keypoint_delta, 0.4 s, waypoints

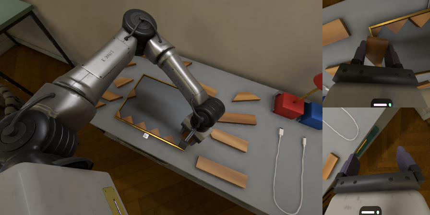R 427 485 -238, 44 88 21, 42 1 -91, 94. L 112 565 155, -20 97 -16, -63 0 78, 48. Base. Head 56 63. Camera 651, 0 89 45, 100 0 0

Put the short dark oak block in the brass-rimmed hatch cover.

R500500500 L475517503514499522466500518 B500500500
